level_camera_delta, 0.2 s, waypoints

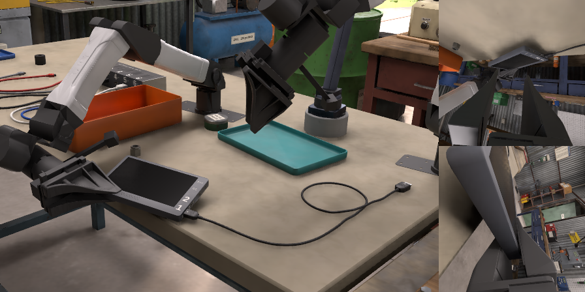R -169 437 851, 74 14 -65, 0 -98 -21, 14. L 69 329 919, -67 74 -7, 15 4 -99, 38. Camera 457, 1 38 93, 100 -2 0

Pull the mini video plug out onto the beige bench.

R504481506501499500490 L506499499499514502500
